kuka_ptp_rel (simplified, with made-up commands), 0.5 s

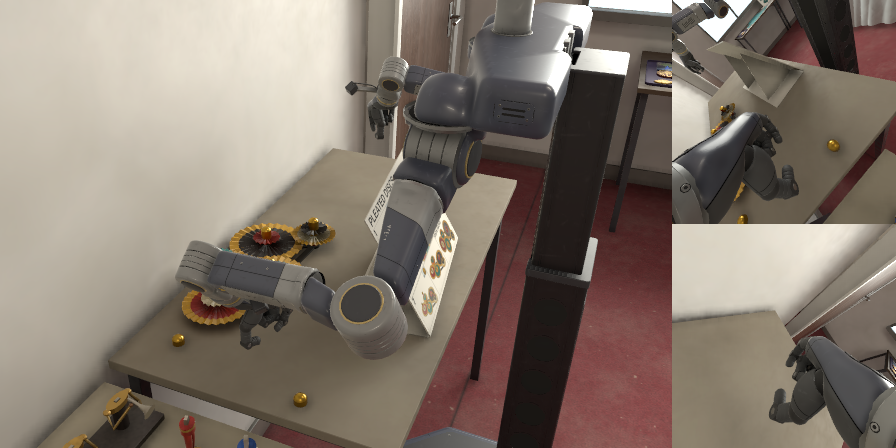R joints 86 59 -85 101 27 -86 67, 438 -480 1001, -1 1 -100, 53 -85 -1, 22, tips 17 21 106, 17 73 107, 7 43 74, -10 40 66, -21 39 60. L joints 82 61 -93 84 97 -94 -105, 347 332 932, 0 0 -100, 32 95 0, 22, tips 16 -21 107, 17 -73 108, 6 -43 74, -10 -40 66, -21 -39 59. Torso joints 683. Base. Camera -148 1166 1735, 34 -79 -50, -92 -40 0

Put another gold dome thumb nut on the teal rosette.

R: PTP_REL {A1 0.06, A2 -0.01, A3 -0.01, A4 0.03, A5 0.00, A6 0.02, A7 -0.03}
L: PTP_REL {A1 2.21, A2 -2.48, A3 -10.85, A4 0.24, A5 -6.20, A6 0.08, A7 -16.72}
